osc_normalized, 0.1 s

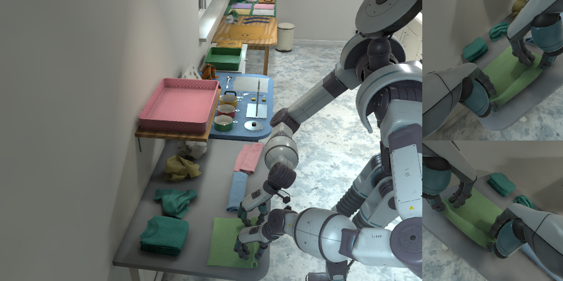R 453 221 778, -7 0 -100, 98 18 -7, 21, tips 21 37 153, 30 78 155, 6 79 154. L 450 381 776, -7 0 -100, -98 16 7, 20, tips 21 -38 153, 30 -78 155, 6 -78 155. Base. Camera 456 1285 1892, 13 -82 -56, -99 -15 -1

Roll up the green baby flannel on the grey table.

[-0.002, -0.001, 0.015, -0.005, -0.021, 0.000, 0.63, 0.000, 0.000, 0.000, 0.001, 0.012, 0.004, 0.000, 0.009, 0.000, -0.002, 0.000, 0.015, 0.002, -0.021, 0.000, 0.63, 0.000, 0.013, 0.001, 0.000, -0.010, 0.000, 0.000, -0.014, 0.000, 0.000, 0.000, 0.000]
